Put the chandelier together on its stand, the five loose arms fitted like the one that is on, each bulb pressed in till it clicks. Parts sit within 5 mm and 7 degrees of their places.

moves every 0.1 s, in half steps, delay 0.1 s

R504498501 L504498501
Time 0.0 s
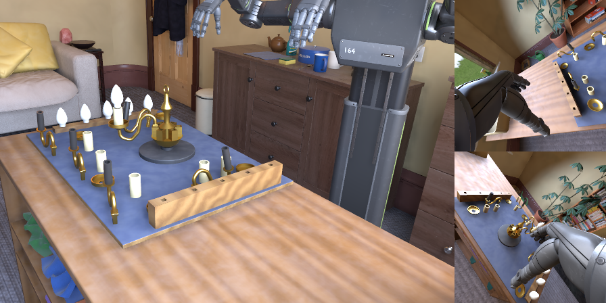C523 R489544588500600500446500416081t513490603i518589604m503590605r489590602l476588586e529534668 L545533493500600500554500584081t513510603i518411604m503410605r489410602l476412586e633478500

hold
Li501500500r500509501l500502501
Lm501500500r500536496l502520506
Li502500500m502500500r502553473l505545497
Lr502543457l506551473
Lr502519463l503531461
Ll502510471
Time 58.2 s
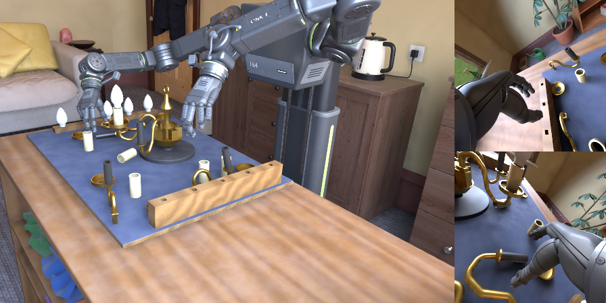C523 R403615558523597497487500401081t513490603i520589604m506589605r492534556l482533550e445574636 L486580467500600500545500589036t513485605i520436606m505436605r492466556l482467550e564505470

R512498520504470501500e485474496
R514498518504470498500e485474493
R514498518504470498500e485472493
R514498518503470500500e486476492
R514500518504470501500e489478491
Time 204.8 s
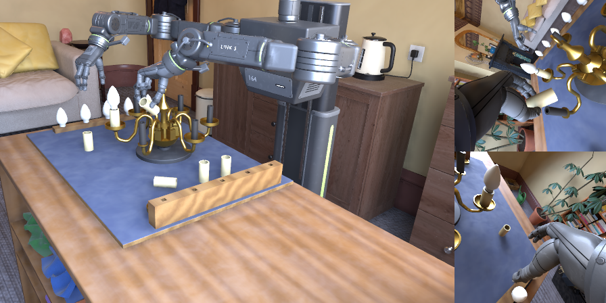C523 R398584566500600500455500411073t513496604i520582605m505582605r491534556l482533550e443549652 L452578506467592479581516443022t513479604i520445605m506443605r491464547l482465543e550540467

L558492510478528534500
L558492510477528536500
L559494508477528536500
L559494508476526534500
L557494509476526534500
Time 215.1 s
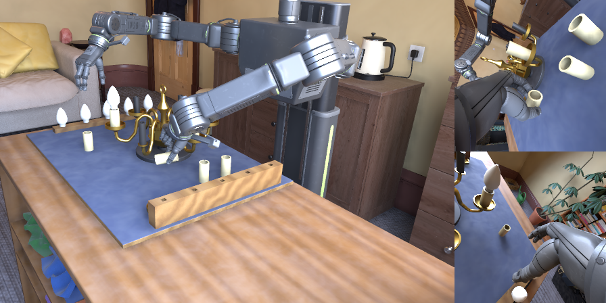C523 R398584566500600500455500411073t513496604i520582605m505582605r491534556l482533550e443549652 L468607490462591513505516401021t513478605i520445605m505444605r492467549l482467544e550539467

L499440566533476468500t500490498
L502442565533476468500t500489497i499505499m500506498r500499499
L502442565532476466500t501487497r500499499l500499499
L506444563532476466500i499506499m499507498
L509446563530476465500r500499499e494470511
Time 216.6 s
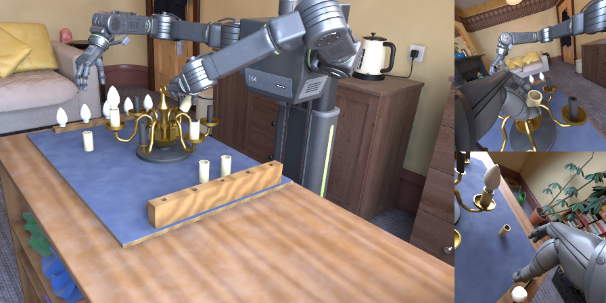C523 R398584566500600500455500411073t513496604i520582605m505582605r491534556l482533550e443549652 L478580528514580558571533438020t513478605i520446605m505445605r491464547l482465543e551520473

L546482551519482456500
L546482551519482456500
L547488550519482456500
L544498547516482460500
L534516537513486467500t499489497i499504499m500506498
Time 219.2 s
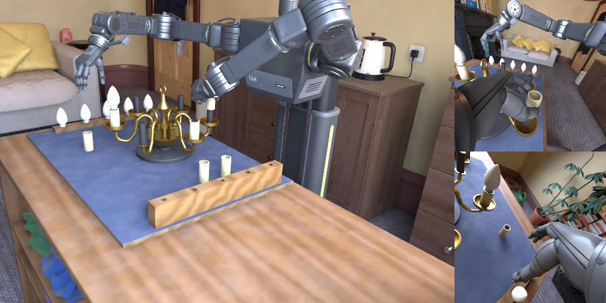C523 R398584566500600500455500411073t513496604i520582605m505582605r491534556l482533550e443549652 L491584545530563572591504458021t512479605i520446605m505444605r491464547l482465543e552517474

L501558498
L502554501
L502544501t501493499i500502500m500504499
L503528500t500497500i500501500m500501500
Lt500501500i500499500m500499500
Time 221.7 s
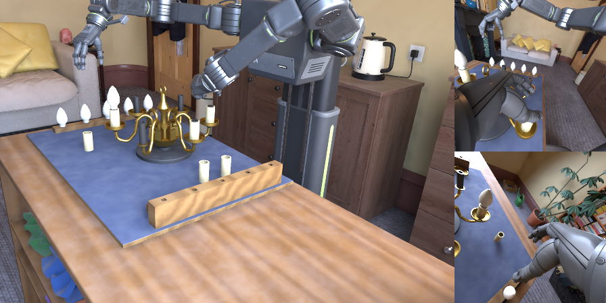C523 R398568566500600500455500411073t513496604i520582605m505582605r491534556l482533550e443533652 L491580544530563571591504458037t512486605i520436606m505436606r491466555l482467550e548510472

hold
hold
R504512485t500504500i499497500m500496500 L517494478496498499500
R505532468500498500500t500510500i499491500m500490500 L533490452491494498500
R506556447t500512500i500489500m500488500 L551484418486490499500e575458485
R509574431499496502500t500511500i500489500m500489500 L564480395483488499500e607460477
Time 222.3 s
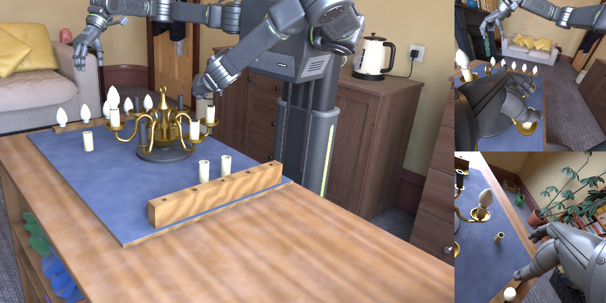C523 R398570564500600500455500411065t513501605i520578606m505578605r491534556l482533550e442533651 L493580542530564571591502459037t512486605i520436606m505436606r491466555l482467550e551507471

R510584419499494502500t500503500i500499500m500498500 L574478380480488500500e625466476
R511592415t500508500i500497500m500496500r500500498l500500499 L579478374478488498500e637478481
R511594412497494500500t500503500i500497500m500498500r501500500l500500501 L580478372477488497500e647498481
R511598412497494500500i500498500r501500500l501500500 L580478372475488496500e655520484
R509596418i500498500r500500501 L581478371475488496500e655538490
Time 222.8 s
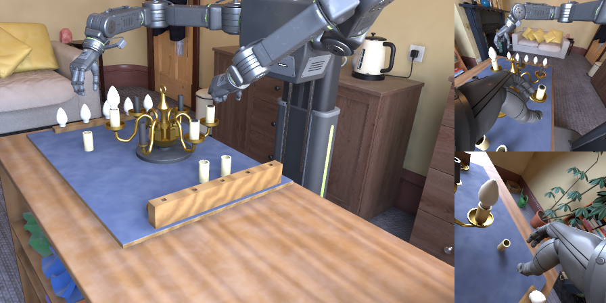C523 R399586549500600500458500409042t513513605i520568606m505567605r492534555l482533549e437537639 L506576519524573564595497468037t512486605i520436606m505436606r491466555l482467550e575502467

R508594428499496502500 L582478369475488496500e648548499
R507582449 L581480368475486496500e636554508
R506566469 L580480369475486496500e624562513
R503542487 L581478371475486496500e609572517
L581478371475488496500e595578518
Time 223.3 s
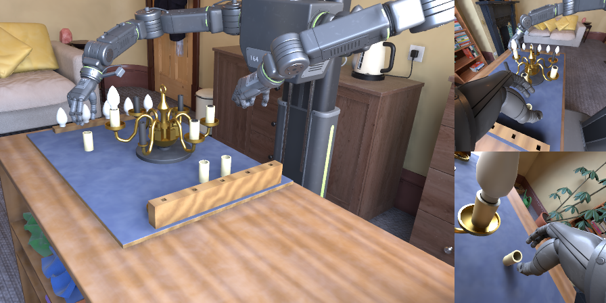C523 R401604535500600499461500408042t513512605i520567606m505567605r492534555l483533550e434543626 L521572493520582554597492478037t512486605i520436606m505436606r491466555l482467550e605511467

L580480372475488496500e575576518
L576482377478488496500e556568516
R502500501 L566484397481488495500e542550515
L553486420485490496500
L534490450490494497500
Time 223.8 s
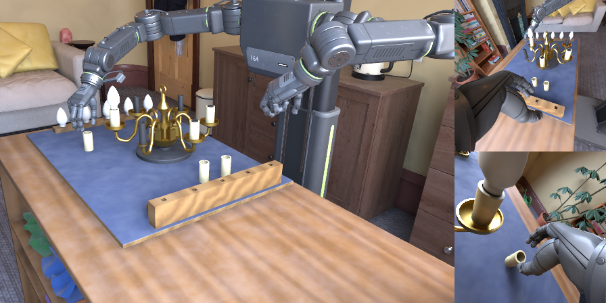C523 R401606535500600499461499408042t513512605i520567606m505567605r492534555l483533550e434545625 L536568468517589543598488488037t512486605i520436606m505436606r491466555l482467550e621525471

hold
hold
hold
hold
hold
hold
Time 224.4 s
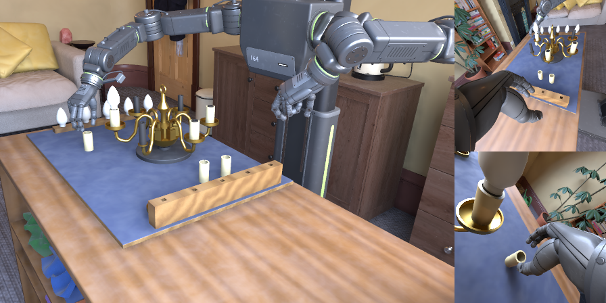C523 R401607535500600499461499408042t513512605i520567606m505567605r492534555l483533550e434545625 L540567462517590540599486491037t512486605i520436606m505436606r491466555l482467550e623527472

hold
R500498503
hold
L500498503
R500498503
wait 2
R500518503
R500536503t500502500i500497500m500497500
R502548501t500505500i500495500m500495500
R502546501i500494500m500495500
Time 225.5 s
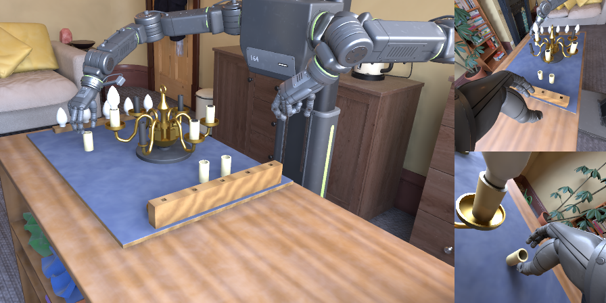C523 R400610535500600499461499408039t513513605i520565606m505565605r492534555l483533550e434545625 L540567462517590540599486491037t512486605i520436606m505436606r491466555l482467550e623527472

R502534501500498500500t499505500i500494500m500495500
Rt499504500i500494500m500495500
Rt500504500i500494500m500495500
Rt500505500i500494500m500495500
Rt500505500i500494500m500495500
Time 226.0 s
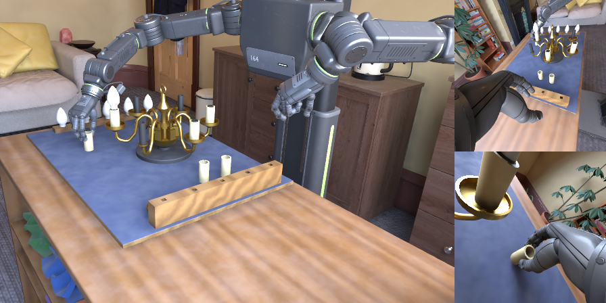C523 R400615535500600499461499408024t512520605i520556606m505557605r492534555l483533550e435548623 L540567462517590540599486491037t512486605i520436606m505436606r491466555l482467550e623527472

Rt500500499i500499500m500495500
Rt500500499m500497500
Rt501508498i499495498m500499499
Rt501513497i499493498m500498498r500500498l500500498
hold
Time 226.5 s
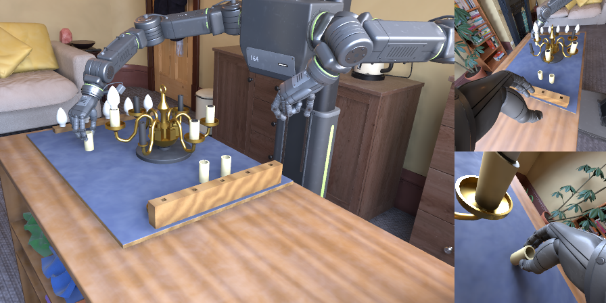C523 R400615535500600499461499408021t512520604i520554606m505554605r492534555l483533550e435548623 L540567462517590540599486491037t512486605i520436606m505436606r491466555l482467550e622527472

R502494501t501511498m500496498r500500497l500500498
R502480501i499493498m500496499l500500498
R505458504r500500498
R516430515r500500498l501500498
R532408527498502499500
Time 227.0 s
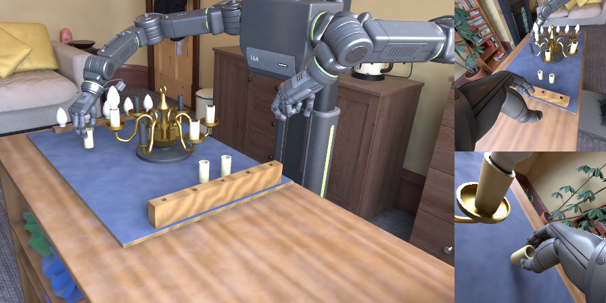C523 R401612535500600499461499408020t512521604i520554606m505554605r492534552l482533547e435547624 L540567462517590540599486491037t512486605i520436606m505436606r491466555l482467550e623527472

R548392540t502511498r500500498l500501498e508450565
R560386550498502499500t502512497i499492498m500495498r500500498
R570386557t502513497r500500498
R577390560498504499500t502514497i498491498r500501498l500501499
R583398565l500501499
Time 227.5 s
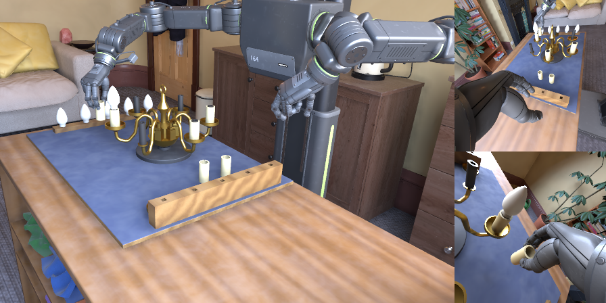C523 R410591543500600498460498408020t512521605i521554606m505554605r492534549l482534544e436539636 L540567462517590540599486491037t512486605i520436606m505436606r491466555l482467550e623527472

R588408572
R593424576500502497500r499501499l500501499
R593446576500504497500
R576482559
R550510539
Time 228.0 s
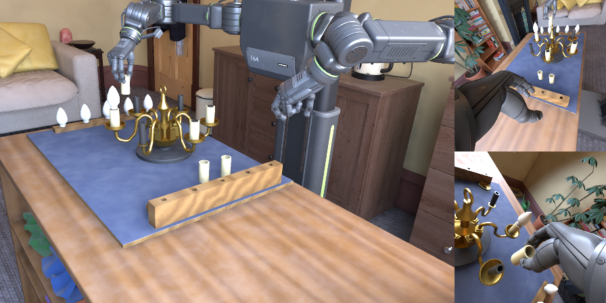C523 R428575557500600497458497409020t512521605i520554606m505554605r491535547l482535543e444534653 L540567462517590540599486491037t512486605i520436606m505436606r491466555l482467550e622527471

R527520521
R513516510
hold
hold
hold
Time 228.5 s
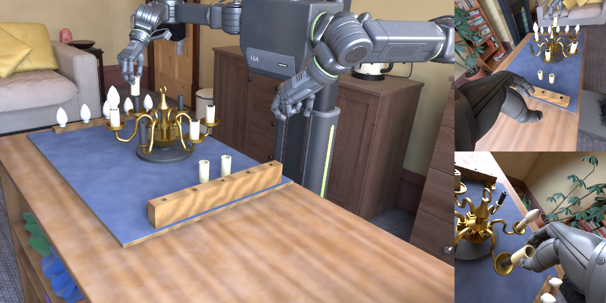C523 R432578561501600497457498410020t512521605i520554606m505554605r491535547l482535543e447534658 L539567462517590540599486491037t512486605i520436606m505436606r491466555l482467550e622527471

hold
R502502501497500495500
R500506503495500491500
R500510503495500491500
R500514503
R500514503
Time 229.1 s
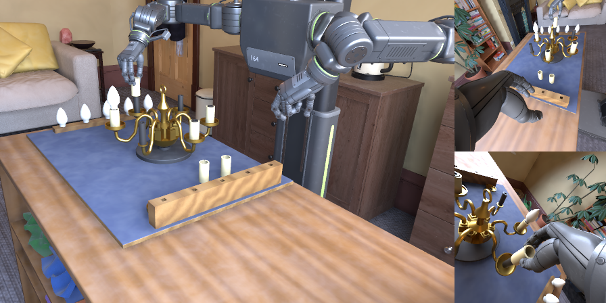C523 R432579561505600495457498410020t512521605i520554606m505554605r491535547l482535543e448535659 L540567462517590540599486491037t512486605i520436606m505436606r491466555l482467550e622527471

R502514501 L502500501
hold
hold
hold
hold
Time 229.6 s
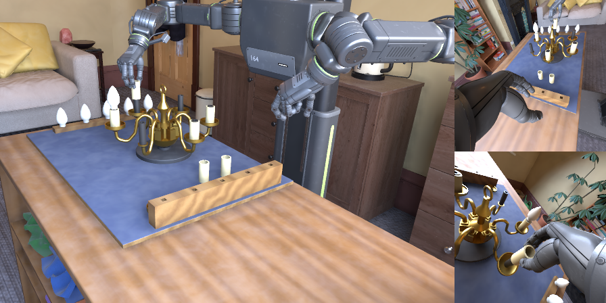C523 R432581561506600495457498410020t512521605i520554606m505554605r491535547l482535543e448535659 L540567462517590540599486491037t512486605i520436606m505436606r491466555l482467550e622527471

R502516501
R502532501
R502550501
R502558501
R502554501
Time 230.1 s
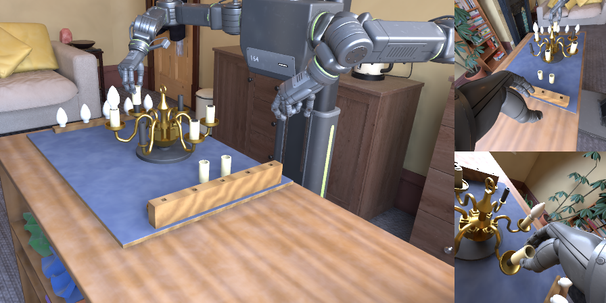C523 R432585561506600495457498410020t512521605i520554606m505554605r491535547l482535543e448536659 L540567462517590540599486491037t512486605i520436606m505436606r491466555l482467550e622527471

R503544502t502510498i499493498m500496499r500501500
R503528502t501503499i500498499m500499499
R502516501t500499500i500501500m500501500r500499500
Rt500499500i500501500r500499500
R502502501t500499500i499502500m500502500
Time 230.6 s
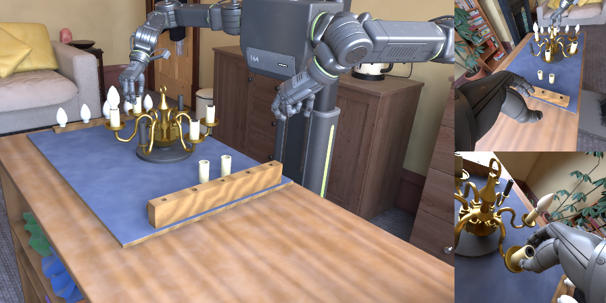C523 R433594561506600495457498410023t512520605i520555606m506555605r491535547l482535543e447537658 L540567462517590540599486491037t512486605i520436606m505436606r491466555l482467550e622527471

Rt500498500i500503500m500503500
Rt500495500i499507500m500506500r500500501l500499501
Rt500494500i500509499m500508500r500498502
Rt500496500i500506499r500499505l500499503
Rl501498504
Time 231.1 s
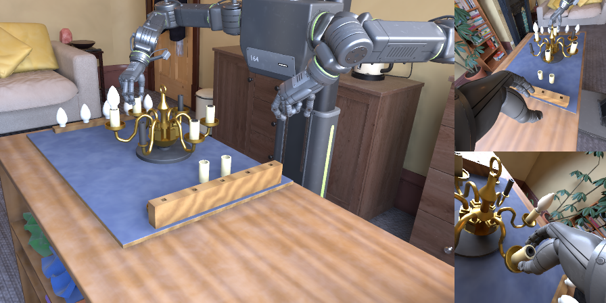C523 R433594561506600495457498410036t512515605i520563606m506562605r492534549l481534544e447537658 L540567462517590540599486491037t512486605i520436606m505436606r491466555l482467550e622527471

Rt501500500r500500503l501499505
R502494501r500500502
R500478503t500501500r500500502
R500456500t500498500i500502500m500502500l500500501
R506434479500502500500t500492500i500508500m500508500r500500502
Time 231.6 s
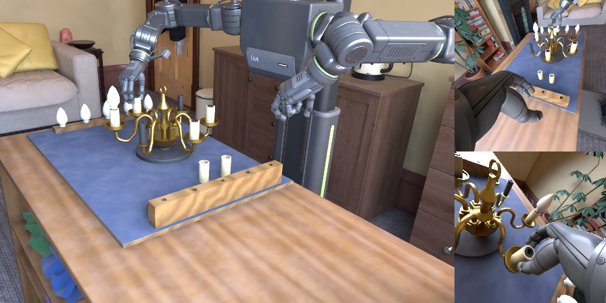C523 R433592561506600495457498410038t513514605i520565605m506564605r492534554l482533549e447537658 L540567462517590540599486491037t512486605i520436606m505436606r491466555l482467550e622527471

R514420453500504500500t500487500i500513500m500513500
R523422419500506497500t500485500i500515500m500515500l500500501e452486425
R533432393500508497500e442484396
R536444376498508496500e439484373
R541452370497510498500e448484362
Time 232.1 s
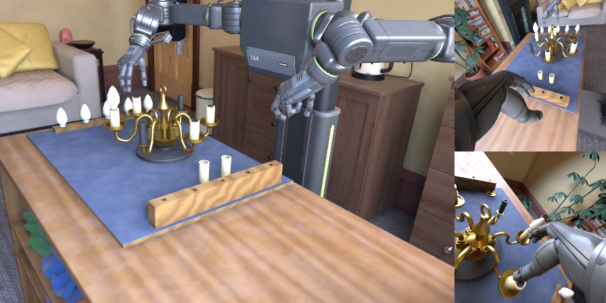C523 R436578548507600495454499411071t513497605i520582605m506581605r492533555l482533550e442535649 L540567462517590540599486491037t512486605i520436606m505436606r491466555l482467550e622527471

R541460367497510498500e457486354
R544466367498510499500e468484350
R543476364498510499500
R545482362497510498500
R543490361497510498500
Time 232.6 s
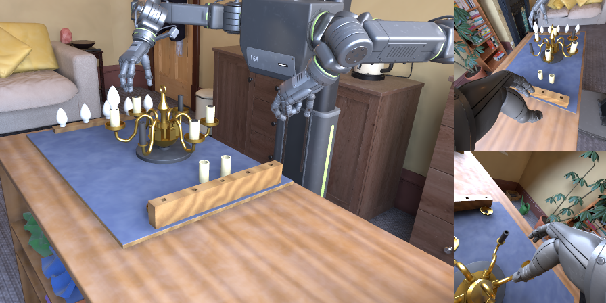C523 R444572521508599494448499415073t513497605i520582605m506582605r492533555l482533550e433532620 L540567462517590540599486491037t512486605i520436606m505436606r491466555l482467550e622527471

R545496362497510498500
R545498362497510498500e528496351
R545500362497510498500e538494357
R543500361497510498500
R543500361497510498500
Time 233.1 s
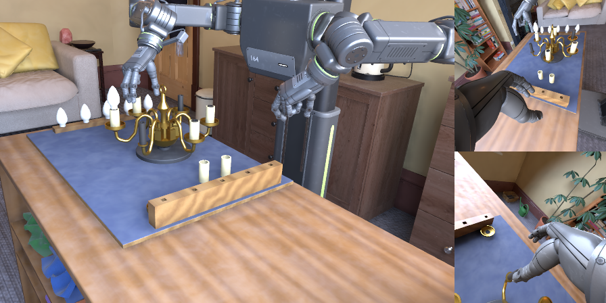C523 R453571493510599493442500418073t513497605i520582605m506582605r492534555l482533550e436531591 L540568462517590540599486491037t512486605i520436606m505436606r491466555l482467550e623527472

R542500362496510499500
R541506364496510499500
R540524371497510498500
R537548382497510498500e599524387
R529582408497510498500
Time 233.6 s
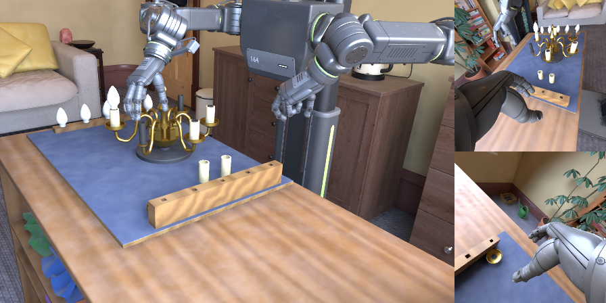C523 R461573465512599491437501422073t513497605i520582605m506582605r492534555l482533550e450532564 L540567462517590540599486491037t512486605i520436606m505436606r491466555l482467550e623528472

R518610435496508499500
R509632466496508499500
R501642486
R500644497497504500500
R502638501497504500500
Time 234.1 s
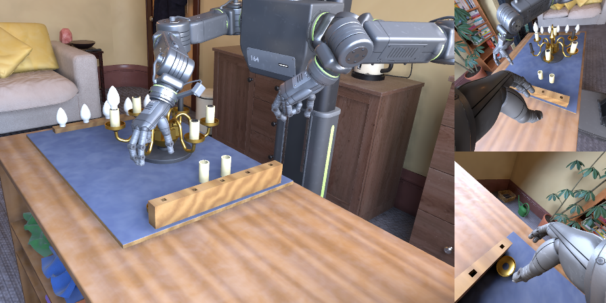C523 R464595454513599489433501426073t513497605i520582605m506582605r492534555l482533550e464543552 L540568462517590540599486491037t512486605i520436606m505436606r491466555l482467550e622527472

R503616502e538560487
R504588501e537542488
R503552502
R500526503
hold
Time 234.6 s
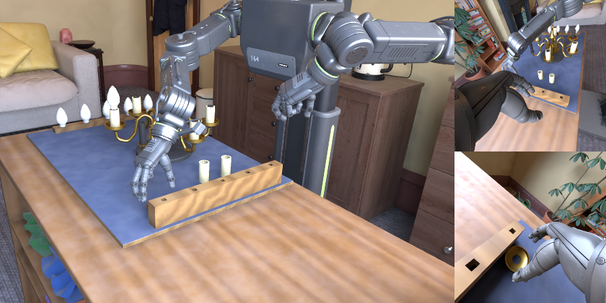C523 R465614453513599488432500427073t513497605i520582605m506582605r492534555l482533550e470554550 L540568462517590540599486491037t512486605i520436606m505436606r491466555l482467550e623527472

R500502503500500500500
hold
hold
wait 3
R499496504
R498496506
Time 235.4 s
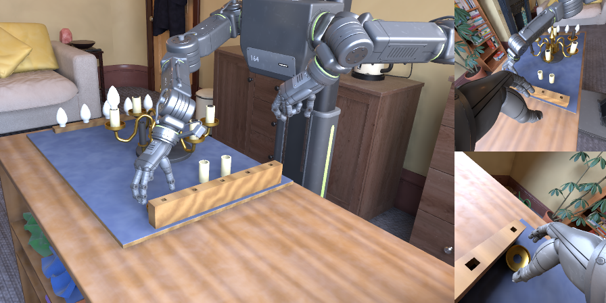C523 R465615453513599488432500427073t513497605i520582605m506582605r492534555l482533550e471554550 L540568462517590540599486491037t512486605i520436606m505436606r491466555l482467550e622527472

hold
R501498506
hold
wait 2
R502516501
R506534499t500501500i500497500m500497500e532528492
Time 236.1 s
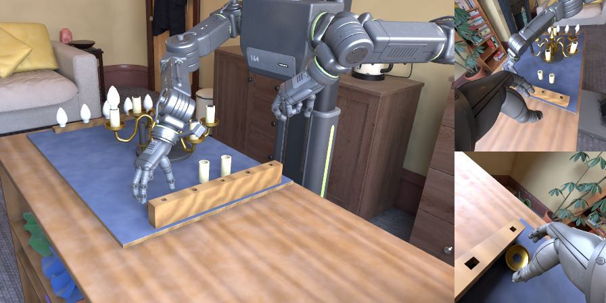C523 R465615453513599488432500427073t513497605i520582605m506582605r492534555l482533550e471554550 L540567462517590540599486491037t512486605i520436606m505436606r491466555l482467550e623527472

R507546498t500503500i500495500m500495500
R507546501t500503500m500495500
R504532501t500503500i500495500m500495500
Rt500503500i500495500m500495500
Rt500503500i500495500m500495500
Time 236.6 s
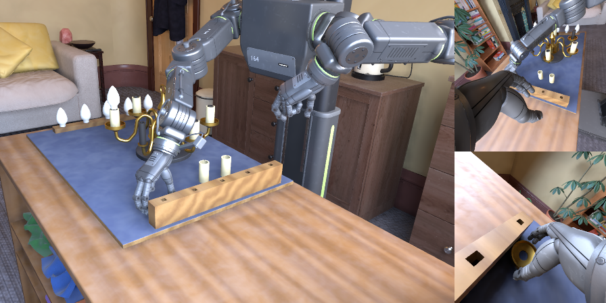C523 R466623452513599489432500427064t513500605i520577605m506576605r492534555l482533550e476559549 L540568462517590540599486491037t512486605i520436606m505436606r491466555l482467550e623527472

Ri500495500m500495500
Rt500503499i500495500m500495500
R502498504i500495500m500495500
Rt500499500i500499500m500495500
Ri500501500m500495500
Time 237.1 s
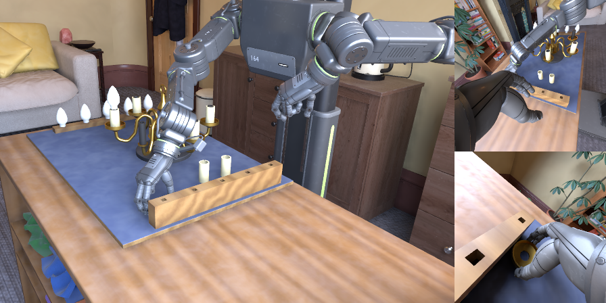C523 R466623452513599488432500427054t513503604i520570605m506570605r492534555l482533550e477560548 L540567462517590540599486491037t512486605i520436606m505436606r491466555l482467550e622527472

Ri500501500m500495500
Rt500506500i500498500m500499500
R501494506t500511500i500496500m499498499r500500499l500500498
R501478506t500515500i499494500m499496499r500500497l501500498
R499456504m500494499
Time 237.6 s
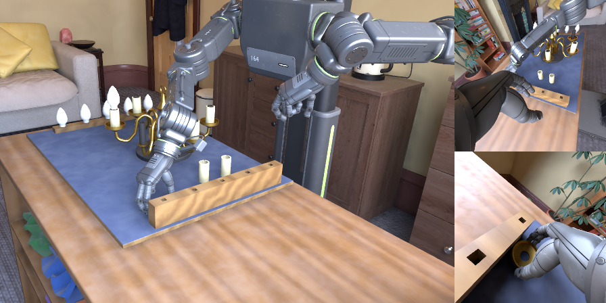C523 R466623452513599488432500427052t513504605i520569605m505569605r492533555l482533549e477560548 L540568462517590540599486491037t512486605i520436606m505436606r491466555l482467550e622527472

R500420503500496500500i499493500m500493499l501500498
R500390503500492500500i500493499r500500498
R499366504500486500500r500500498l500500498
R499356507502484501500r500500498l500500498
R495352519502478501500e447428522
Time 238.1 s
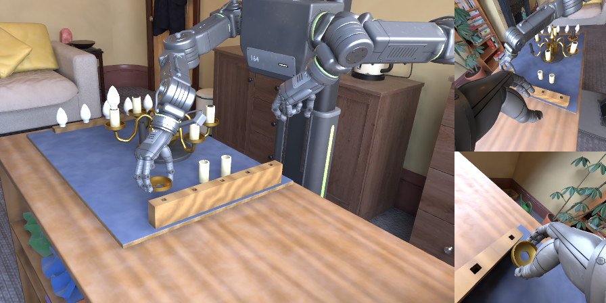C523 R466605452513599489435500424051t512504605i520568605m505568605r492533551l482533546e469553550 L540567462517590540599486491037t512486605i520436606m505436606r491466555l482467550e623527472

R488358539502472501500i499495500r500500498l500500498e436430533
R476382570501466498500e413446569
R464412601501460498500e400466595
R455446625501458498500r500501498l500501499e397486618
R450472639501456498500e406498627
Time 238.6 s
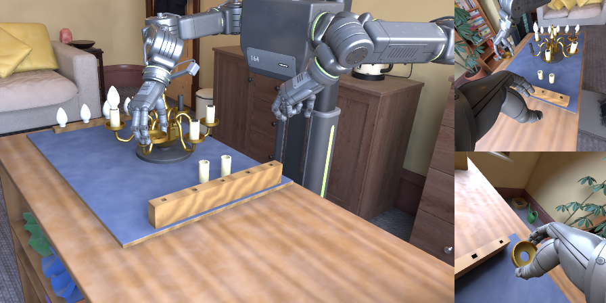C523 R462582463514599492452500412051t512504605i520568605m505568605r492533549l482533544e455541560 L540568462517590540599486491037t512486605i520436606m505436606r491466555l482467550e623527472

R449490643503456500500
R448498645503456500500
R450506641503456500500
R453514631502460497500
R465530600502470497500i499494499r500501499l500501499
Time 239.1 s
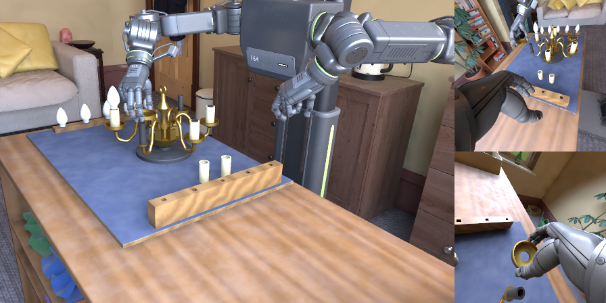C523 R452580490515599498480501402051t512504605i520568606m505568605r492534548l482534544e438542586 L540567462517590540599486491037t512486605i520436606m505436606r491466555l482467550e623527472

R477540566501480498500
R488534534
R495522516
Rt500513499r499501500
hold
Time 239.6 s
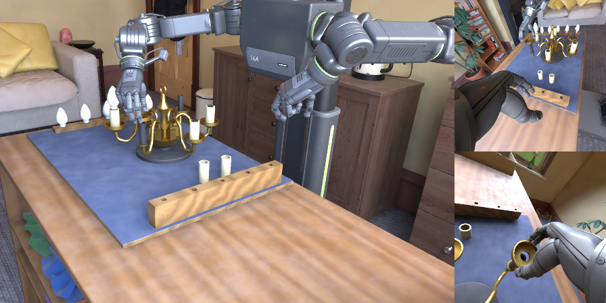C523 R448586501516599500491501400051t512504605i520568605m505568605r492535547l482535543e435546599 L540568462517590540599486491037t512486605i520436606m505436606r491466555l482467550e623527472

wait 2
R500498503
hold
R503500502
R503502502
R505506504
R502510504
R502512504
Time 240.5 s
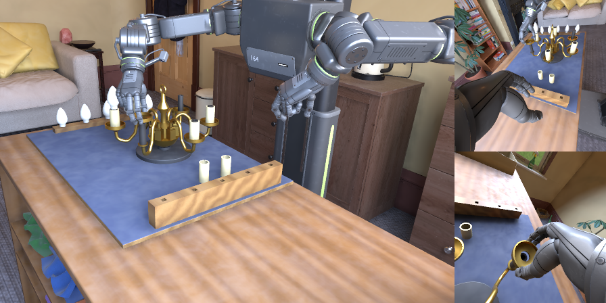C523 R448587501516599500491502400051t512504604i520568605m505568605r491536547l481535543e435546599 L540567462517590540599486491037t512486605i520436606m505436606r491466555l482467550e623527472

R500514503
R500512503
hold
hold
hold
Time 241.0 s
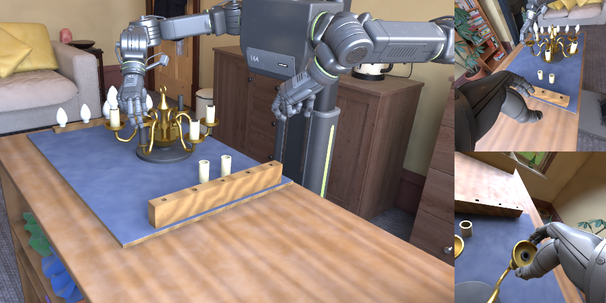C523 R448589501516599500491502400051t512504604i520568605m505568605r491536547l481535543e435548599 L540567462517590540599486491037t512486605i520436606m505436606r491466555l482467550e623527472

hold
R500516503
R502534504e501506498
R502552504e503516502
R501560506499500502500
R501556506
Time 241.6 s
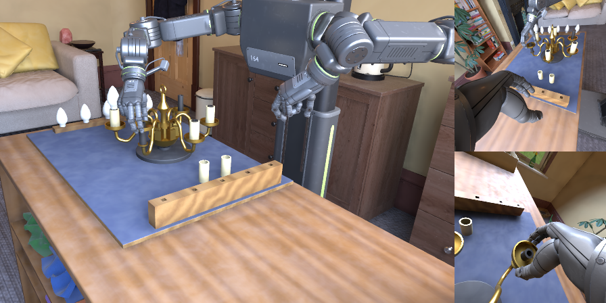C523 R448594501516599500491502400051t512504604i520568605m505568605r491536547l481535543e435549599 L540568462517590540599486491037t512486605i520436606m505436606r491466555l482467550e623527472

R501548506t500510500i499496500m501495499
R500530503t500503500i500499500m500498500
R500516503t500499500i500501500m500501500
Rt500499500i500501500m500501500
Rt500498500i500502500m500502500
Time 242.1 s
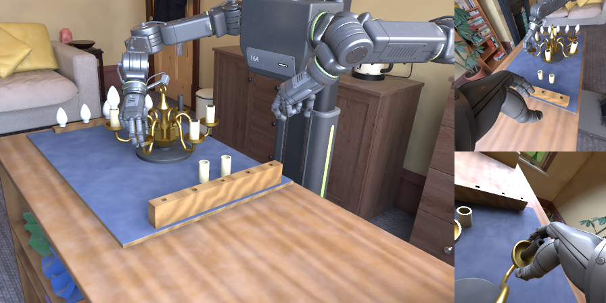C523 R448602501515599500491501400053t512503604i520569605m505569605r491536547l481535543e436553599 L540567462517590540599486491037t512486605i520436606m505436606r491466555l482467550e623527472

Rt500498500i500502500m500503500
Rt500495500i500507500m500507500r500499501l500500501
Ri500508500m500508500r501498503
Rt501499500r500499505l501498504
Ri500503500l501497504
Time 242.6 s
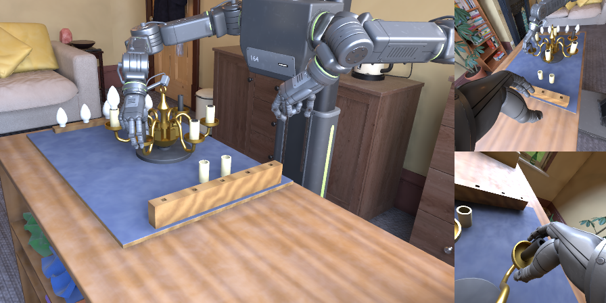C523 R448603501515599500491501400065t512498604i520576605m505576605r491535548l481535543e436553599 L540567462517590540599486491037t512486605i520436606m505436606r491466555l482467550e623527472

Rr500500502l501499504
R500496503r500500502l500500503
R500478503
R500454503t500504500i500497500m500497500r500500503l500500502
R503424502t500509500i500491500m500492500
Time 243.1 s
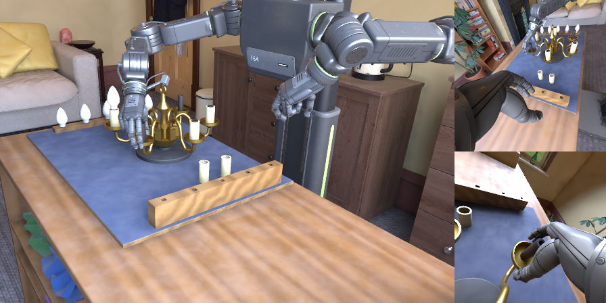C523 R448602501515599500491501400067t513499604i520579605m505579605r491534553l482533548e436552599 L540567462517590540599486491037t512486605i520436606m505436606r491466555l482467550e623527472

R512408501502504501500t500509500i500493500m500492500
R538422494502516504500i500498500m500498499
R570448486505530507500t500501500i500498500m500498500
R593478479505540509500t500504500i500495500m500495500
R605498476504546511500m500495500e518494428
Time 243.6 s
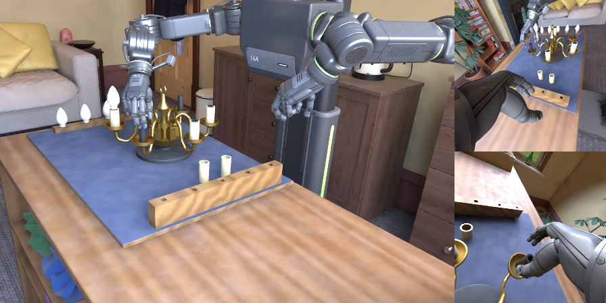C523 R453588500514599500484502401051t513508604i520572605m505572605r492534555l482533550e435546598 L540567462517590540599486491037t512486605i520436606m505436606r491466555l482467550e623527472

R609510474503548512500t500503500i500499500m500499500e525494416
R611516475501548511500t500507500i500497500m500498500r500500499l500500499e535480400
R611526475501548511500t500501500i500499500m500499500r500500501l501500500e545460388
R608540476501548511500t500505500i500496500m500496500r500500499l500500499e558450380
R598560478501546511500t500498500i500501500m501500500r500500501l500500501e569452379 Le500498500
